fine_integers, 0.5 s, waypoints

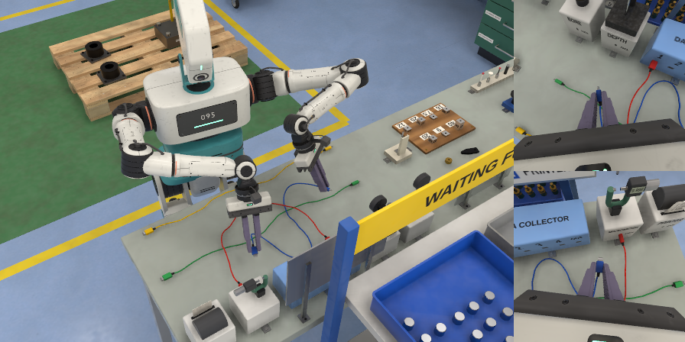R 545 -1 90, 42 -7 -91, -17 -99 0, 17. L 406 306 96, 30 30 -91, 71 -71 0, 12. Base. Camera 1463 -343 1412, -65 25 -71, 37 93 -1
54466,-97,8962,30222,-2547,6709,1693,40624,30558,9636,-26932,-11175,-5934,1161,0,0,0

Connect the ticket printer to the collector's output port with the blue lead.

56145,4079,6462,30939,2354,6892,0,40703,30606,9618,-26900,-11227,-5949,0,0,4,1
